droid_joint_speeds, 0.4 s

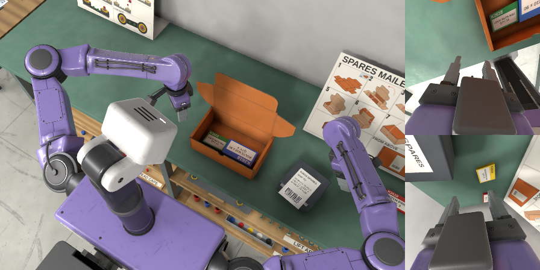R joints 103 56 71 96 -62 -121 -8, 526 -380 104, -2 -43 -90, 100 -4 0, 67. L joints 118 50 69 117 -42 -103 60, 435 175 164, 1 3 -100, -57 -82 -3, 50. Torso joints 676. Base. Camera -56 -247 1131, 41 28 -87, 52 -85 -3

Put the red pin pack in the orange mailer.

[-0.28, -0.02, 0.12, -0.61, -0.53, 0.27, -0.63, 0.25, -0.04, 0.00, -0.01, 0.01, -0.05, 0.04, -0.01, 0.46, 0.017, 0.000, 0.000, 0.000]
